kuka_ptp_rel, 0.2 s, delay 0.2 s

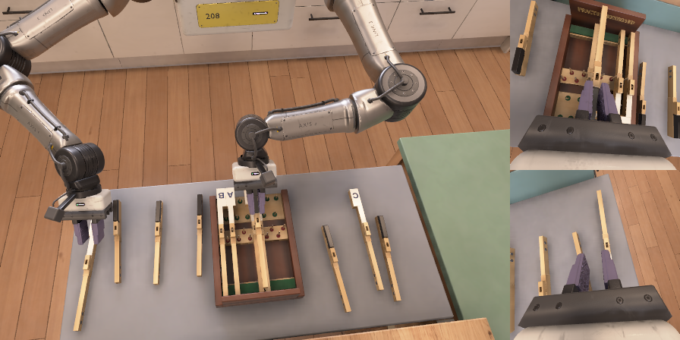R joints 58 66 -72 108 34 -54 -118, 585 -386 82, 73 -6 -69, -8 -100 0, 23. L joints 80 17 -97 105 31 -84 -86, 565 -9 108, 73 -1 -68, -1 -100 0, 11. Torso joints 280. Camera 867 -72 871, -46 8 -88, 12 99 3

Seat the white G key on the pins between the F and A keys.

R: PTP_REL {A1 -0.45, A2 0.05, A3 -0.19, A4 -1.02, A5 -0.20, A6 1.18, A7 -0.25}
L: PTP_REL {A1 -0.36, A2 -1.04, A3 -0.11, A4 -1.24, A5 -0.26, A6 0.27, A7 0.10}
L: GRIP(0.0)
